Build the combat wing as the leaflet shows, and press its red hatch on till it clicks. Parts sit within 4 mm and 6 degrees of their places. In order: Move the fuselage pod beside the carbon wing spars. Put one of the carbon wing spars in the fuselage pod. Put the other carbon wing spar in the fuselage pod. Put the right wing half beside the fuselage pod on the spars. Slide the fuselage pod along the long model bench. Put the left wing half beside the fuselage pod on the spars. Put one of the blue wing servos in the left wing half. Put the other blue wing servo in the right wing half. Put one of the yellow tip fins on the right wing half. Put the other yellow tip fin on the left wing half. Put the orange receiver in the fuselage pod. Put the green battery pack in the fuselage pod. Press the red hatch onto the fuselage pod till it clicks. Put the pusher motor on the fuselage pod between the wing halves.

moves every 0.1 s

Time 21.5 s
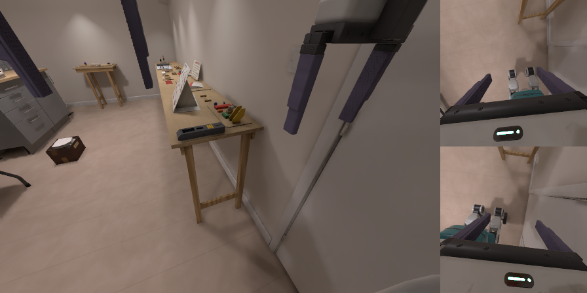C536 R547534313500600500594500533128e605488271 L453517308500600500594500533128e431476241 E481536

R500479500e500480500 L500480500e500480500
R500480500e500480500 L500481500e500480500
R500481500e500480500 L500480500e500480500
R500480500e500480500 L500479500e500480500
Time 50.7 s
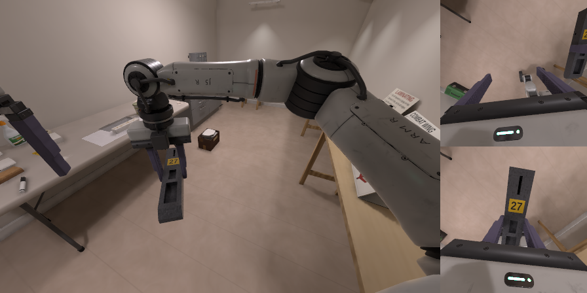C536 R465582325500600500598500520051e540517314 L405555296500600500595500533128e386496224 E481536

B505500504
hold
B501500500
B501500499
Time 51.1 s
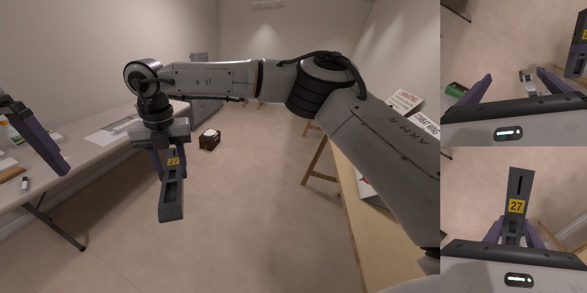C536 R465582325500600500598500520051e539517314 L405555296500600500595500533128e385496224 E481536

B502500499
B503500498
B505500498
B506500498
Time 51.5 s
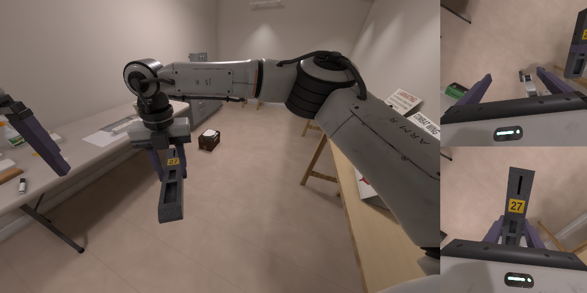C536 R465582325500600500598500520051e539517314 L405555296500600500595500533128e385496224 E481536

B506500497
B507500497
B508500497
B508500496
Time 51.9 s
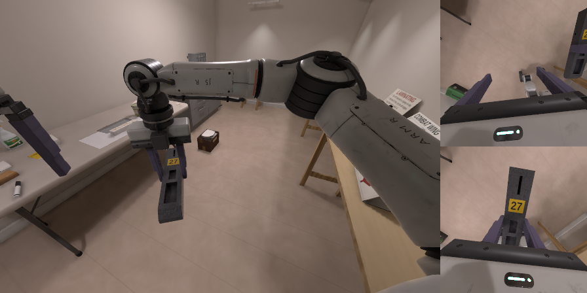C536 R465582325500600500598500520051e539517314 L405555296500600500595500533128e385496223 E481536

B509500495
B510500495
B510500496
B510500496
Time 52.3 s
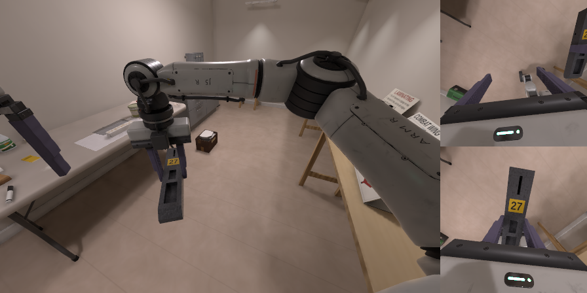C536 R465582325500600500598500520051e540517314 L405555296500600500595500533128e386496223 E481536

B510500495
B510500495
B510500495
B511500495
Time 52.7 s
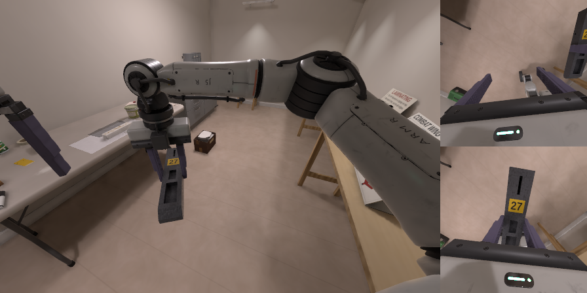C536 R465582325500600500598500520051e539517314 L405555296500600500595500533128e386496223 E481536

B511500495
B510500495
B510500496
B509500496
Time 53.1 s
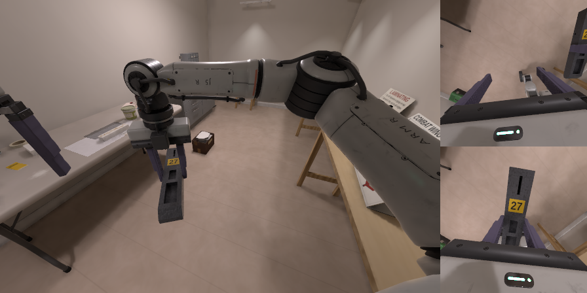C536 R465582325500600500598500520051e540517314 L405555296500600500595500533128e385496223 E481536

B509500496
B508500496
B507500497
B507500497
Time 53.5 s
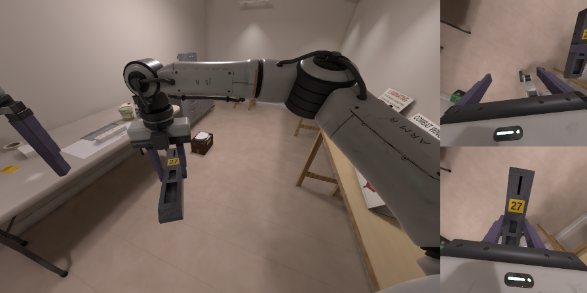C536 R465582325500600500598500520051e540517314 L405555296500600500595500533128e385496224 E481536

B506500497
B505500497
B504500498
B503500499
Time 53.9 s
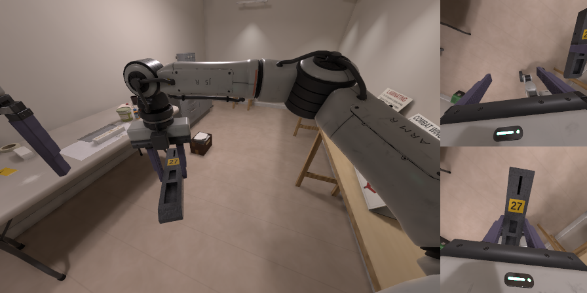C536 R465582325500600500598500520051e540517314 L405555296500600500595500533128e385496224 E481536

hold
B501500499
hold
B502500499
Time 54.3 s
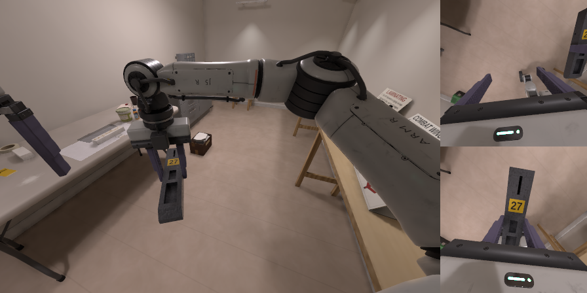C536 R465582325500600500598500520051e539517314 L405555296500600500595500533128e385496224 E481536

B503500499
B504500498
B505500498
B507500497
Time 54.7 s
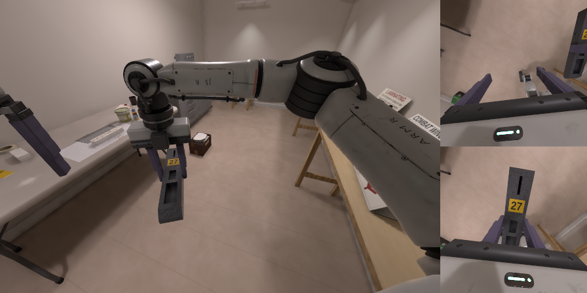C536 R465582325500600500598500520052e539517314 L405555296500600500595500533128e385496224 E481536

B508500497
B509500496
B509500496
B510500495
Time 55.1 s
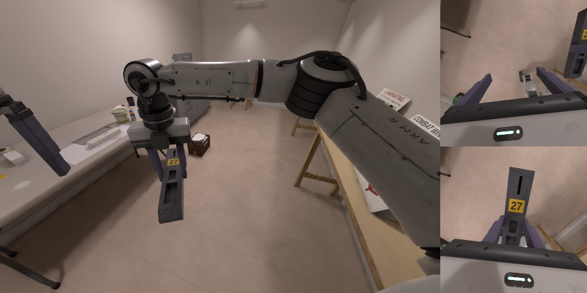C536 R465582325500600500598500520051e540517314 L405555296500600500595500533128e385496224 E481536

B510500495
B510500495
B510500496
B510500496
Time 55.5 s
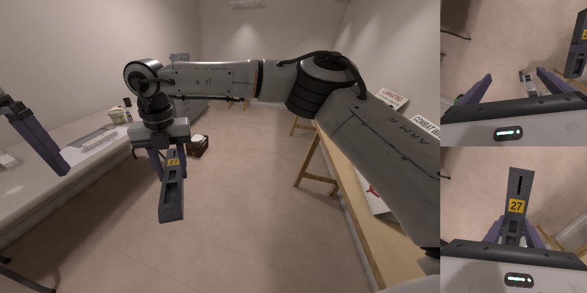C536 R465582325500600500598500520051e540517314 L405555296500600500595500533128e385496223 E481536

B509500496
B508500496
B508500496
B507500496
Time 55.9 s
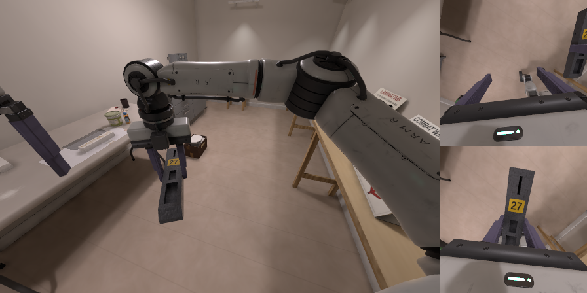C536 R465582325500600500598500520051e539517314 L405555296500600500595500533128e385496224 E481536

B506500497
B504500498
B503500499
hold
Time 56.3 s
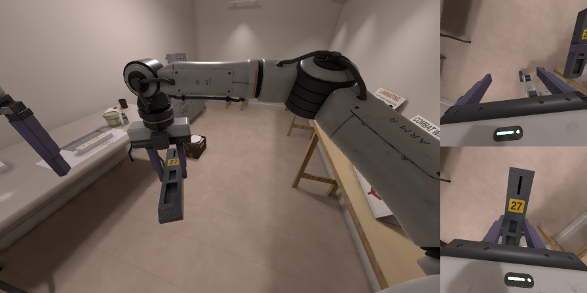C536 R465582325500600500598500520051e540517314 L405555296500600500595500533128e385496224 E481536

hold
B501500499
B503500498
B505500498
B506500498
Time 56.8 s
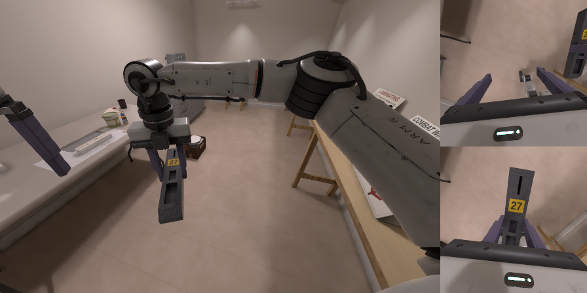C536 R465582325500600500598500520051e539517314 L405555296500600500595500533128e385496224 E481536

B507500497
B508500496
B508500496
B509500496
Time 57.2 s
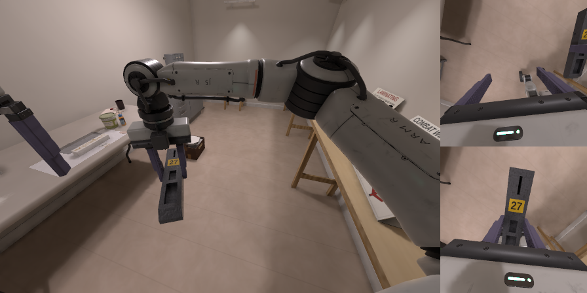C536 R465582325500600500598500520051e539517314 L405555296500600500595500533128e385496224 E481536

B510500496
B510500495
B510500495
B510500495
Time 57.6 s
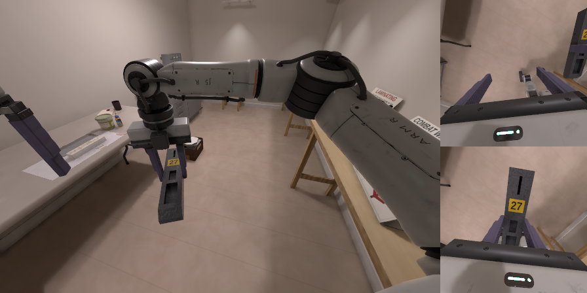C536 R465582325500600500598500520052e540517314 L405555296500600500595500533128e385496224 E481536

B510500496
B509500496
B509500496
B508500496
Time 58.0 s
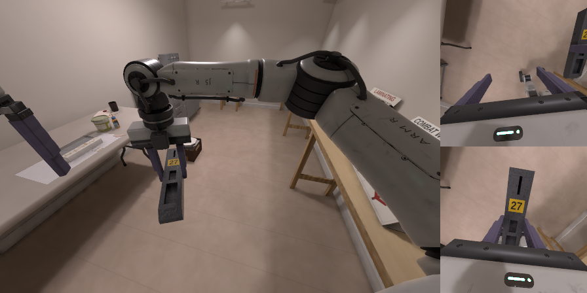C536 R465582325500600500598500520051e540517314 L405555296500600500595500533128e385496224 E481536

B507500497
B505500498
B504500498
B503500498
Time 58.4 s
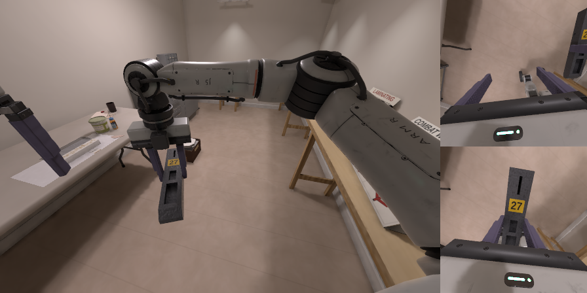C536 R465582325500600500598500520051e540517314 L405555296500600500595500533128e385496224 E481536

hold
B505500498
B518499492
B534499484
